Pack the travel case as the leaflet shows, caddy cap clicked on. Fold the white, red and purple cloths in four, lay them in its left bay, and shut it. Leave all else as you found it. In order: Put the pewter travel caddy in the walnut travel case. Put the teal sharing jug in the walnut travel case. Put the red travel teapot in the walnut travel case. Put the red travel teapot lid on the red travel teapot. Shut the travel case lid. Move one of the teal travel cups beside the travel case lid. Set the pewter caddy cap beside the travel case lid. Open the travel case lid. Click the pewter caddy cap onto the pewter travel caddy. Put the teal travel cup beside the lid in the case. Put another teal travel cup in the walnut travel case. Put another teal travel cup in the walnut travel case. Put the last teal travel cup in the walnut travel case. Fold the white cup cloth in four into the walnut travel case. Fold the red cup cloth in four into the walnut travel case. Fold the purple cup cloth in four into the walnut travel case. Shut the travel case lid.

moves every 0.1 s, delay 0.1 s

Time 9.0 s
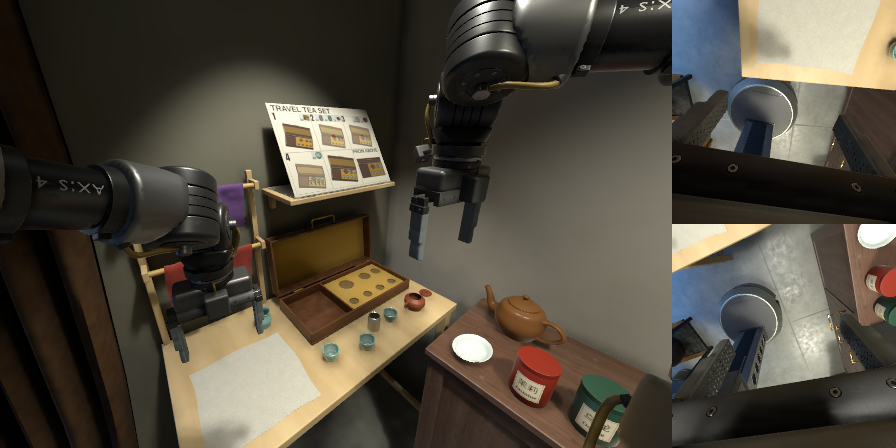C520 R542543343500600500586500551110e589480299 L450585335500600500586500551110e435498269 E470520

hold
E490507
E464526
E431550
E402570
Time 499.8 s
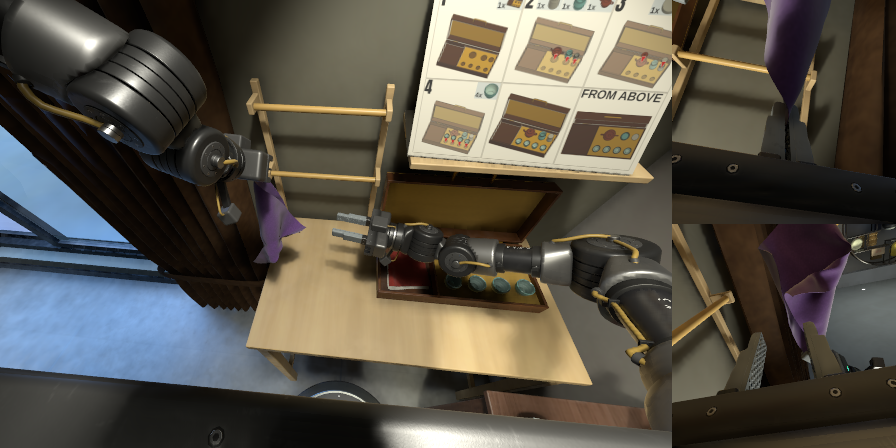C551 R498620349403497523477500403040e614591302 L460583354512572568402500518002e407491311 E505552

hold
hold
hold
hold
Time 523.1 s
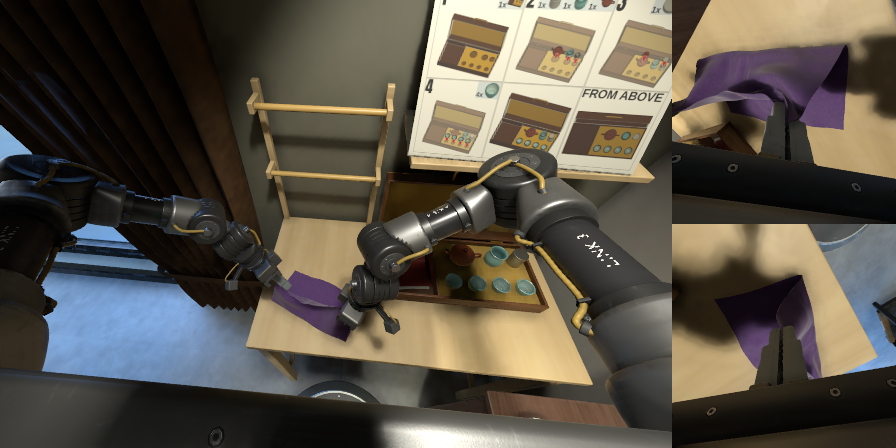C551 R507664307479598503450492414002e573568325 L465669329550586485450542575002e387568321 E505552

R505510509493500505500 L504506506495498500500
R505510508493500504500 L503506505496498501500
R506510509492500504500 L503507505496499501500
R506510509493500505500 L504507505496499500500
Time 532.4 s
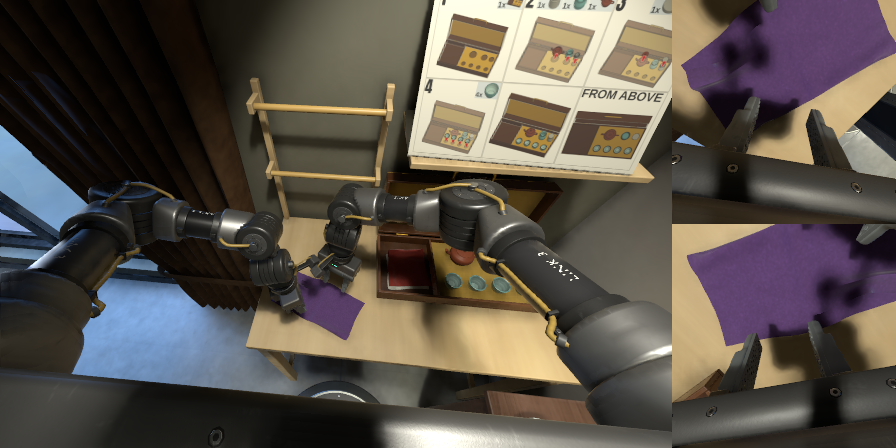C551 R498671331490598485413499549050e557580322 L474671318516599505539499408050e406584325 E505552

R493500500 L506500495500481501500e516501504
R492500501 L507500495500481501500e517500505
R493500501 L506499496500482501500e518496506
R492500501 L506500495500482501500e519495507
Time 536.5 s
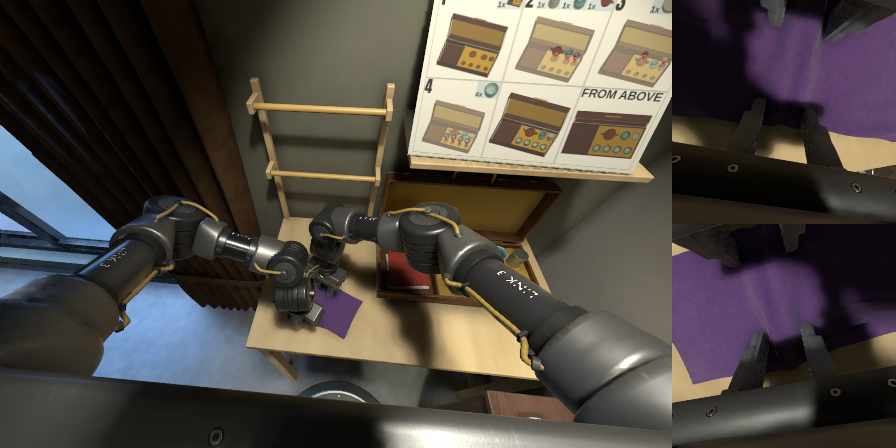C551 R490686332492599486414500551033e541588316 L479686314507599512586500450035e420593325 E505552

R501501500500500500497 L500501500500500500497
hold
R500501500500500500497 L500501500500500500497
hold
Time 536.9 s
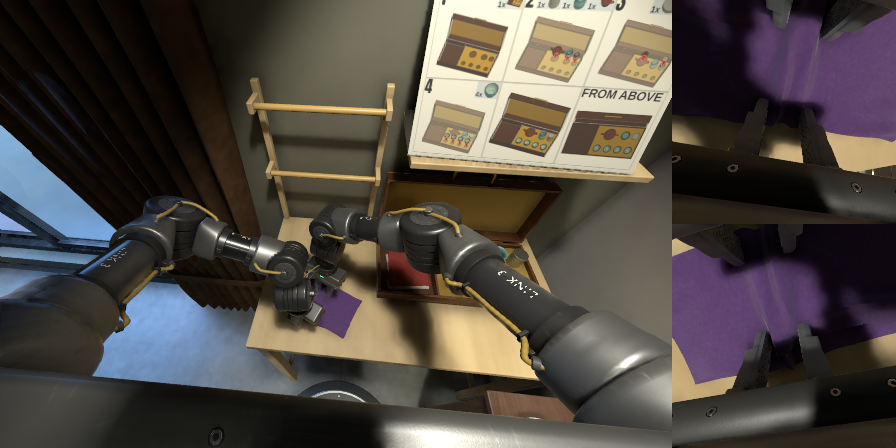C551 R490686332492599486414500551027e541588316 L479686314507599512586500450030e420593325 E505552

R500501501500500500497 L500501500500500500497
hold
R500501500500500500497 L500501500500500500497
hold
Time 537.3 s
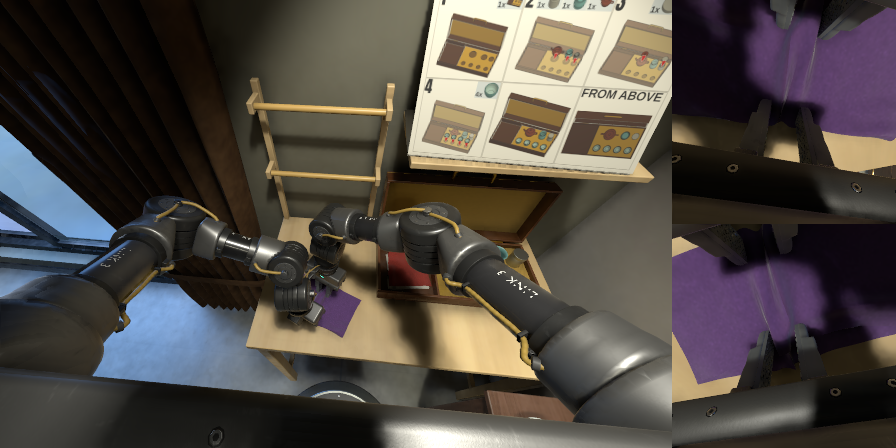C551 R490686332492599486414500550021e541588316 L479686314507599512586500450024e421593325 E505552

R501502500500500500497 L500501500500500500497
hold
R501501501500500500497 L500501500500500500497
hold
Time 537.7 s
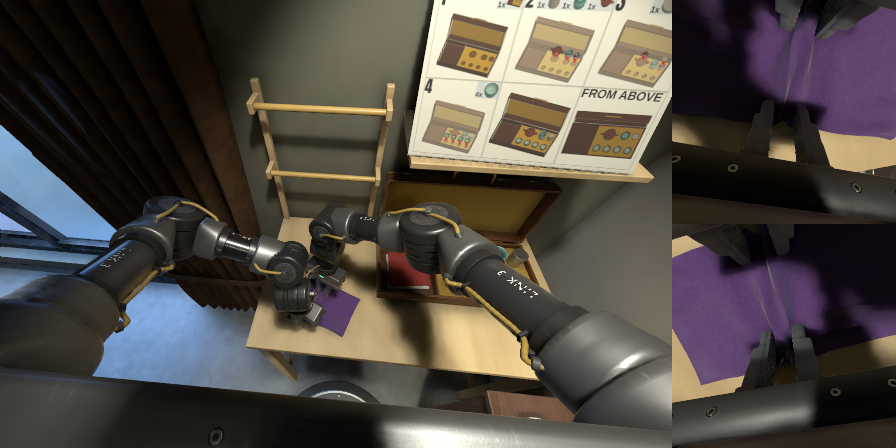C551 R490686332492599486414500550016e541588316 L479686314507599512586500450019e421593325 E505552

R500501501500501500497 L500501500500500500497
hold
R501502500500500500497 L500501500500500500497
hold
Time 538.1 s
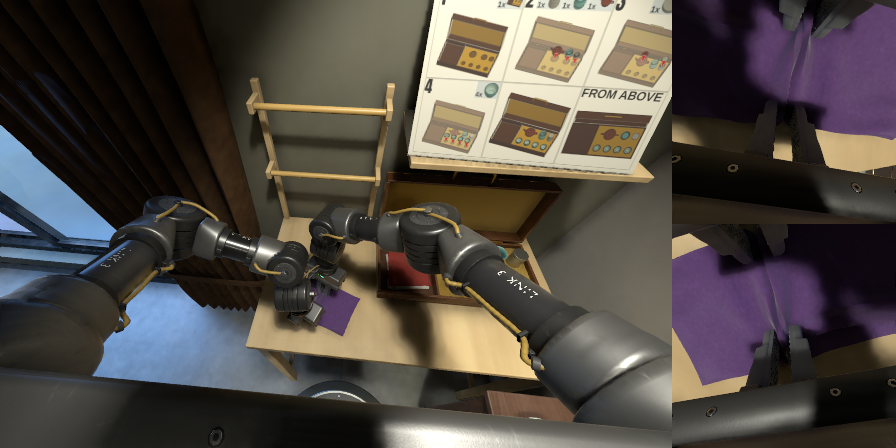C551 R490686332492599486414500551010e541588316 L479686314507599512586500450013e421593325 E505552

R501501500500500500497 L500502500500500500497
hold
R500502501500500500497 L500501500499500500497
hold
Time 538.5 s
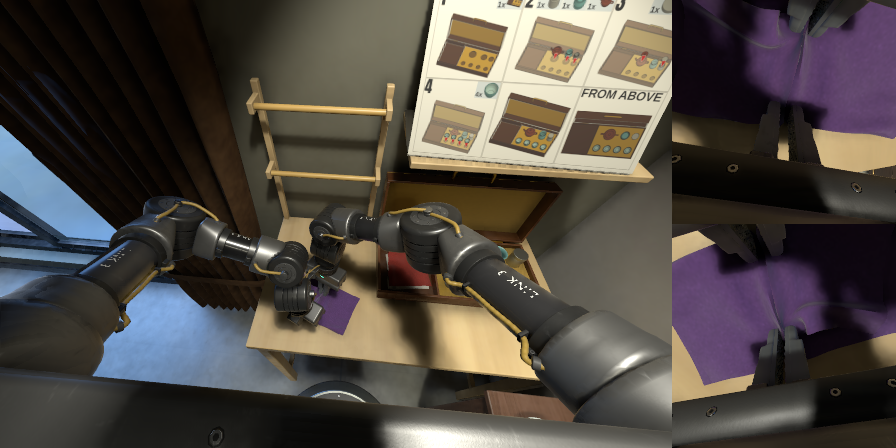C551 R490686332492599486414500551003e542588316 L479686314507599512586500450006e421593325 E505552

L500502500500500500497
hold
hold
R500501500500500500508
hold
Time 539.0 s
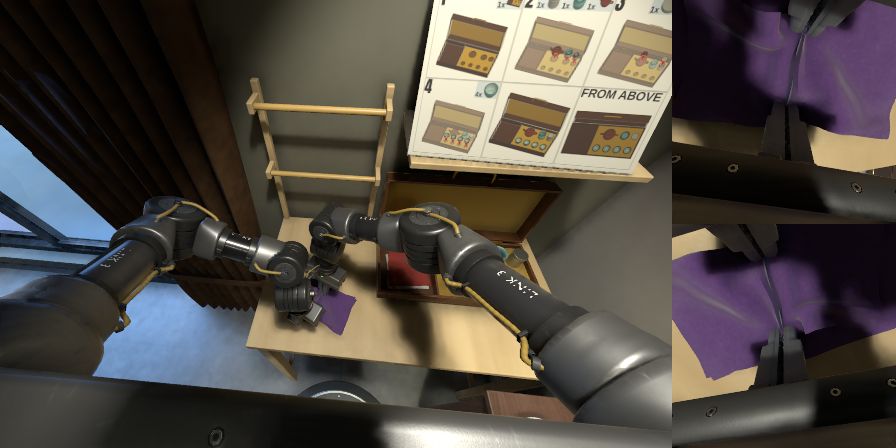C551 R490686332492599486414500550003e541588316 L479686314507599512586500450002e421594325 E505552

L500501500500500500508
R500501501500500500508 Le500498501
hold
hold
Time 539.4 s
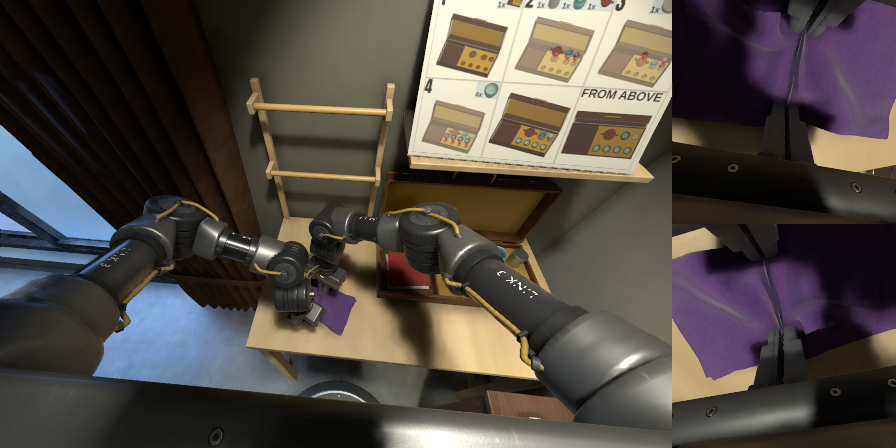C551 R490686332492599486414500550003e541588316 L479687314507599512586500450002e421593325 E505552

hold
hold
R500501500501500500506 L500501500499500500506
hold
hold
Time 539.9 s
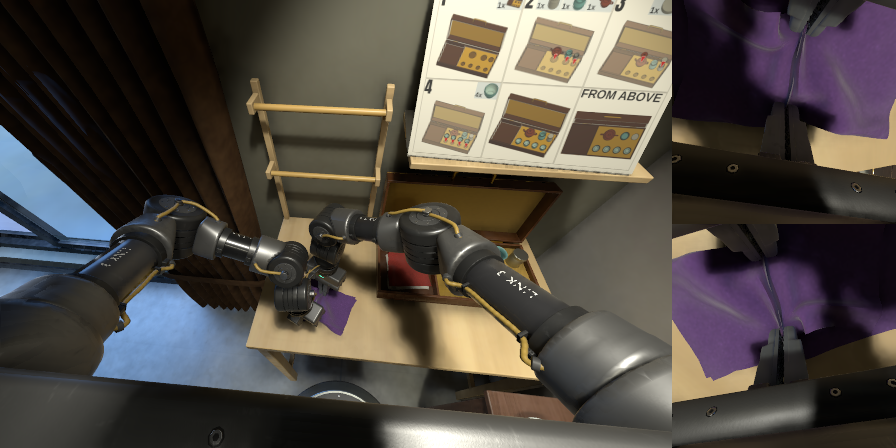C551 R490687332492599486414500550003e541588316 L479687314507599512586500450002e421593325 E505552

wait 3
R500499500 L501498500
R501496500 L501495500
R501493501 L501492501
R501492500 L501491500
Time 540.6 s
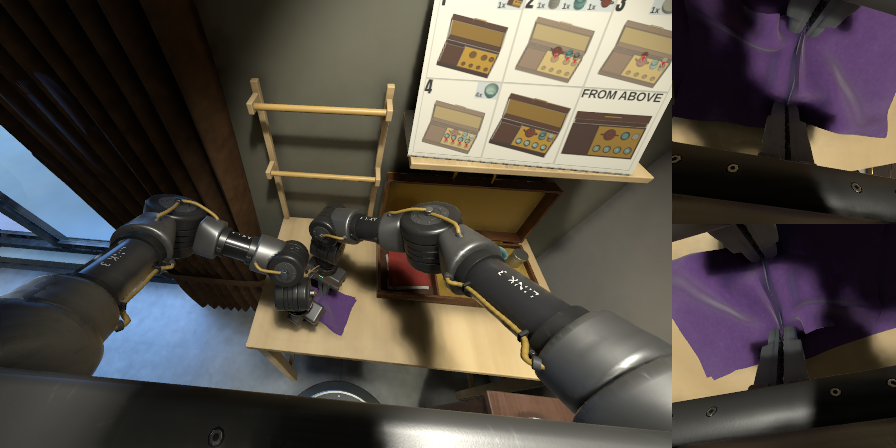C551 R490686332492599487414500550003e542588316 L480686314507599512586500450002e421593325 E505552

R501493499 L501491500
R500492499 L502490500
R500487500500501501500 L501487500501501500500
R501483500500502501500 L501483500
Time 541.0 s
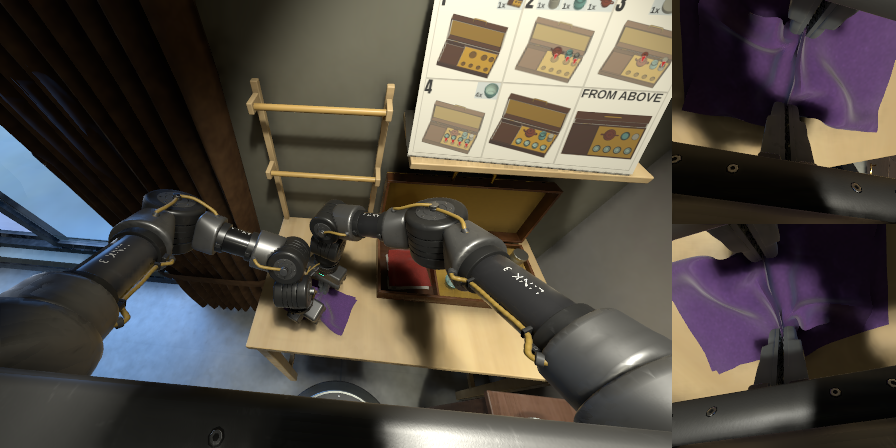C551 R490683332492599487414500550003e544586317 L480682314507599512586500450002e421590326 E505552

R502480500e512487507 L501480500501501500500
R502479499500502501500e510486508 L501479500501502500500
R502480499 L500480500501502501500e507483508
R501481500 L500482500501501501500e510479510
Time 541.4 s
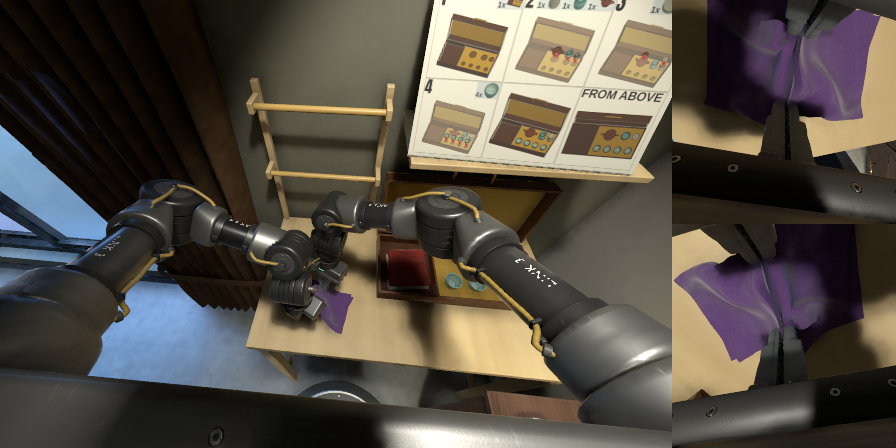C551 R490675332490599487415498552003e548582320 L480674314508599513585500448002e422586328 E505552

R500488500500501500500 L500488500e508484507
R501495500 Le503493503
hold
hold
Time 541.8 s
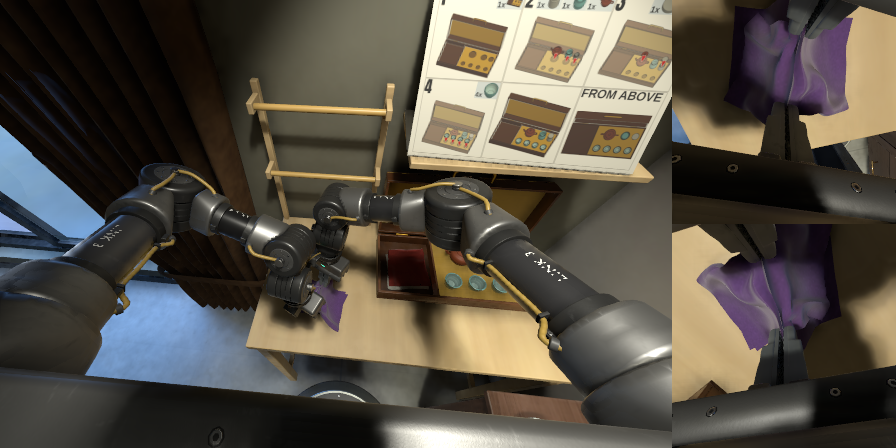C551 R491670332490599487416498554003e550579321 L480669314507599514585502447002e425580331 E505552

hold
R501491499501503501500 L501491501501504500500e504486505
R503482499501506501500 L500482502502506500500e506473509
R505477499502507501500 L500477502503508500500e507470509
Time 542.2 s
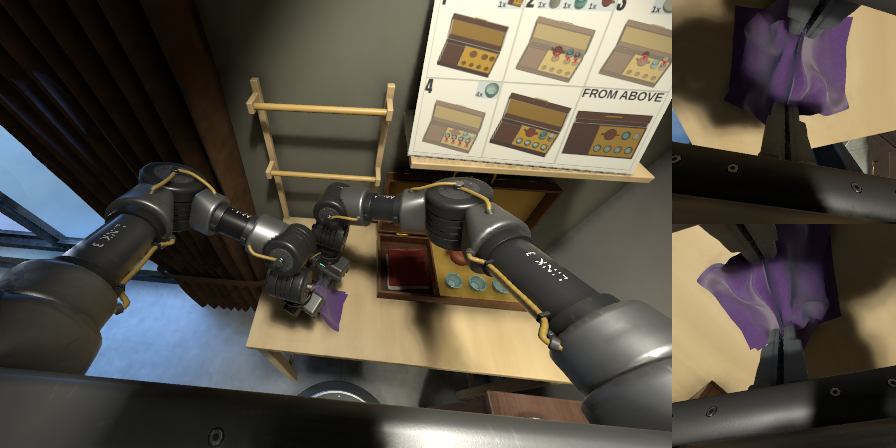C551 R491669331489599488416498555003e552578321 L480668314507599514584502446002e426578332 E505552

R505478499502507501500e513485506 L500478501502507501500e504478506
R504478499501507501500e511481506 L500478502502507501500e503480506
R504478499501507500500e511482505 L500478503502507500500e505475505
R508481498501508500500e515488504 L504480503502509500500e510471504
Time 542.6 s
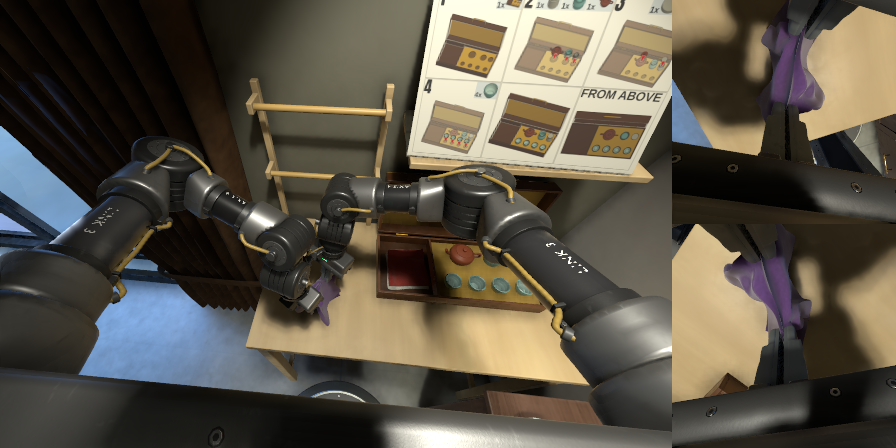C551 R492660331487599492423495563003e557573324 L480659315508598517578504437002e427568335 E505552

R513483498501509501500e519486504 L509482503502510500500e512474503
R517484499501510501500e521483504 L512484503502510500500e510482501
R518484498502510500500e520483503 L512484503502510500500
R516484498502510500500e520490501 L511484503502510500500
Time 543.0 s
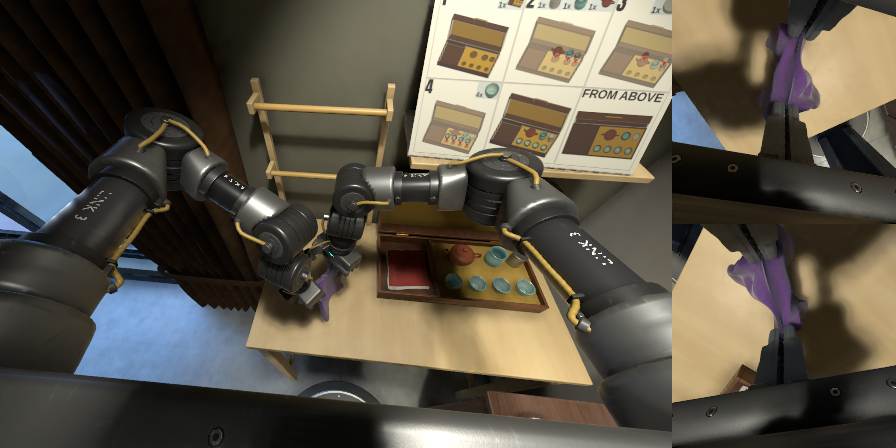C551 R497652331485599496431493572003e565566326 L483651317511598519569506428002e431557336 E505552

R514485498501509500500e519493500 L510485504502509500500
R510490499500506500500 L507490503
R504496500500502500500 L503496501501502500500
hold
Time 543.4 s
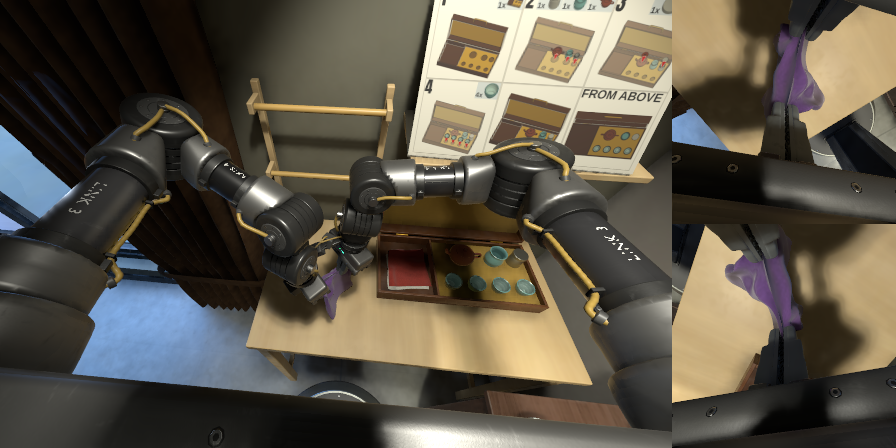C551 R503646330484599499441491580003e572563326 L487646318513597520560508420002e433553337 E505552

hold
hold
hold
hold
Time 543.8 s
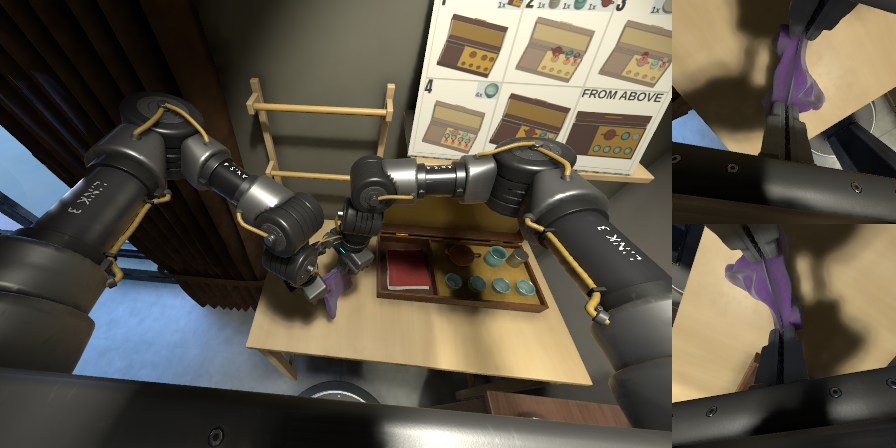C551 R503646330485599499441491580003e572563326 L487645318513597520560508420002e434552337 E505552

hold
hold
hold
hold
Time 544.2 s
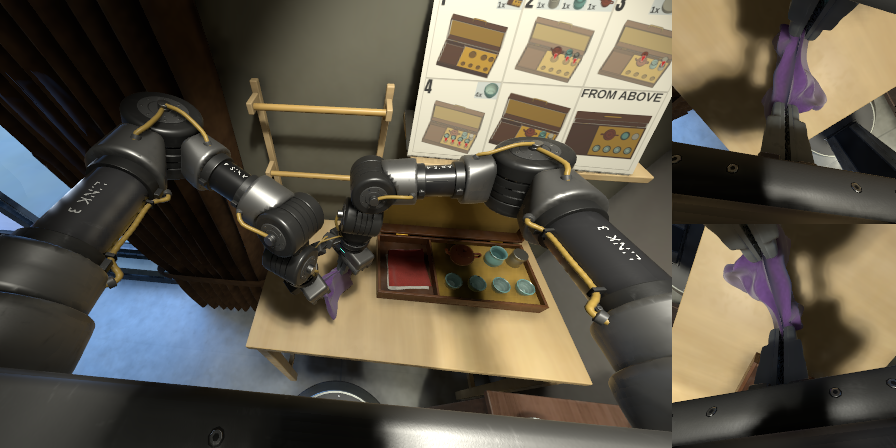C551 R503646330484599499441491580003e572563326 L487645318513597520560508420002e433552337 E505552

hold
hold
hold
hold
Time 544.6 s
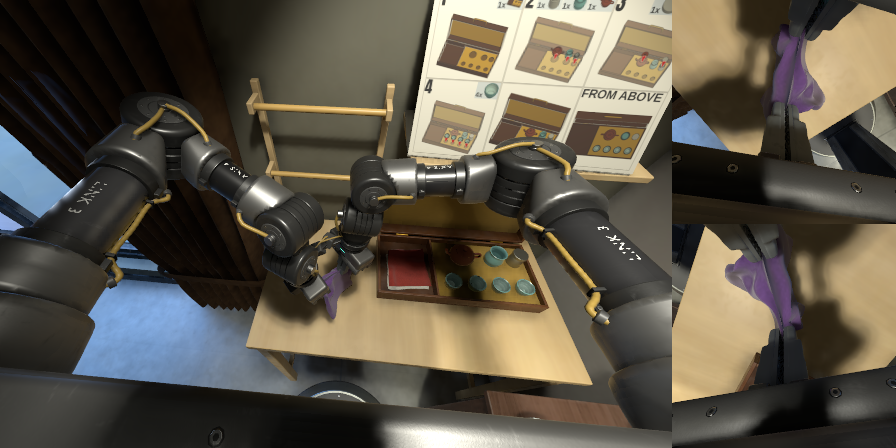C551 R503646330484599499441491580003e572563326 L487645318513597520560508420002e434553337 E505552

hold
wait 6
R512501498501505500500e511493500 L510501501500505500500
R524502496501510499500e522490499 L521502502501510499500
R531503495501512499500e528495497 L527503502502512499500
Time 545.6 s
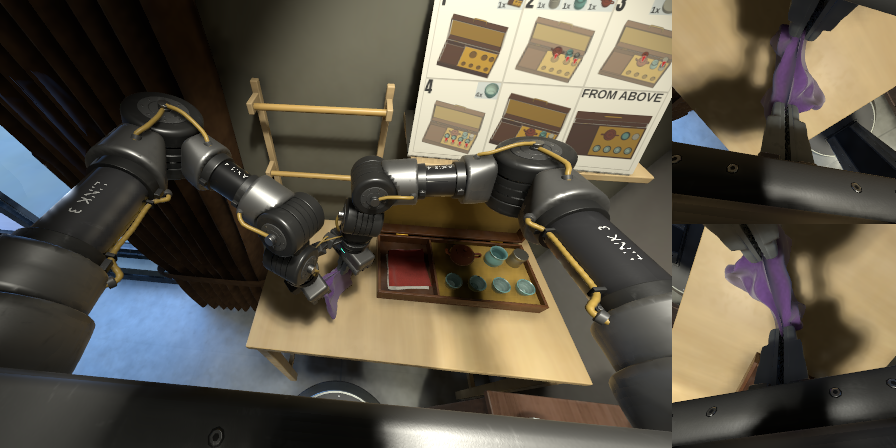C551 R505646330485599500442491581003e574562326 L489646318514597520558508419002e435553337 E505552

R532503494501513499500e527499496 L528503502502512498500
R532503494501513499500 L527503502501512498500
R530503495501512499500 L526503503501513498500
R529503495500512499500 L526502503501513498500
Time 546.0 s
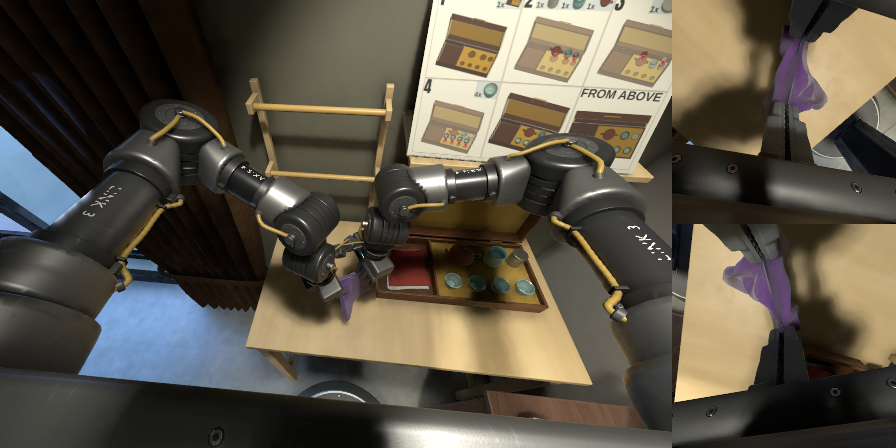C551 R517648328486599505458490590003e584561325 L499647319519596519543509410002e439555337 E505552

R530503494500512499500 L526503502502512498500
R530504492500512498500 L527504499501511498500
R531505489500511498500 L529505496500511498500
R530506487500510498500 L529505495500511498500
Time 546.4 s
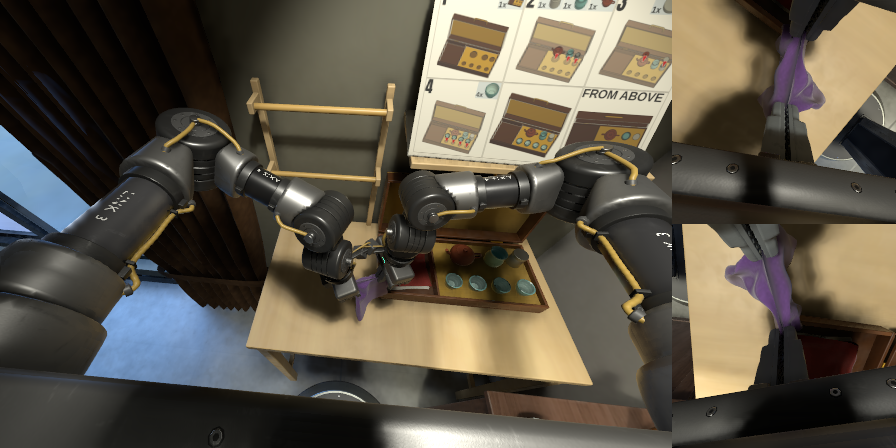C551 R530649325488599507474490596003e595562321 L510648320524595517527510404002e444558336 E505552

R530506487500510498500e522496492 L529506494500511497500
R530506487500511498500e517488494 L529506494500511497500
R530506487499511498500 L528505495500510497500
R530506487499511498500 L529506494500510497500e517506496
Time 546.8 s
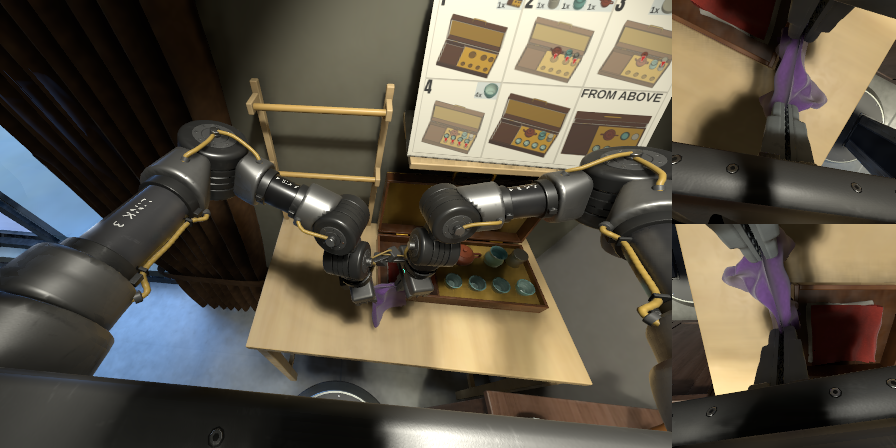C551 R542652320492599509488490599003e603561318 L522651318530595512512509401002e450562335 E505552

R530506488499510498500 L529506495500510497500
R528506493500509498500 L527506500500509497500
R525507499500507498500 L525506504499508497500
R523507503500506498500 L523506507500507497500
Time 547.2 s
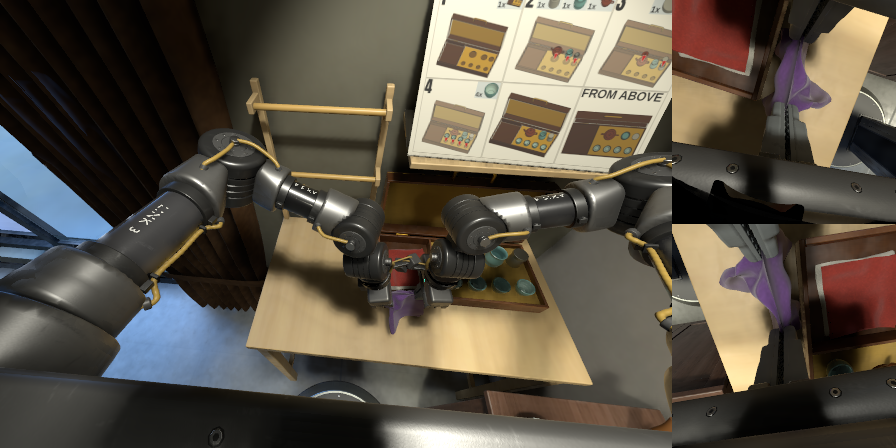C551 R554654316496599509502491600003e612561314 L534653316535593508499509400002e456565333 E505552

R521507505500506498500 L521506509500506498500
R514506509502504499500 L513506512502503498500
R507505513503501499500 L506505515503501498500
R502505516504500500500 L501505516504500498500
